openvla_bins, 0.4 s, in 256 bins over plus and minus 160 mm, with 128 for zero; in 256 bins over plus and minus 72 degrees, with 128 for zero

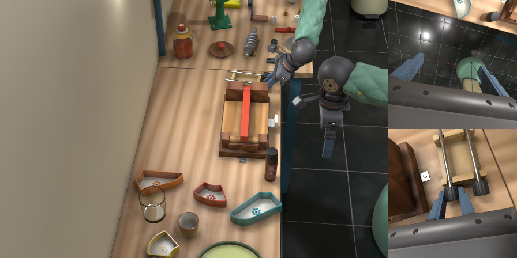R 272 -169 2087, -54 49 69, 22 -71 67, 25. L 343 19 1449, 4 70 72, 11 -72 69, 110. Base. Camera 1420, -4 -70 -72

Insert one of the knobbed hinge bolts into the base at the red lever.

133 99 95 128 128 128 36 128 128 128 128 128 128 255 128 128 128
